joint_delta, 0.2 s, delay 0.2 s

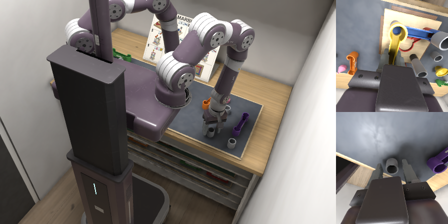R joints 30 43 55 92 -1 -10 -70, 271 -310 45, -1 1 -100, 66 -75 -1, 56. L joints -42 46 29 92 0 13 -138, 334 -60 119, -1 1 -100, 0 100 1, 20. Torso joints 840. Base. Camera -679 -491 1111, 64 27 -72, 45 -89 6

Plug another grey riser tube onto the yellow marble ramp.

R498503515483507495499444 L500525500488500485500480 B500500500
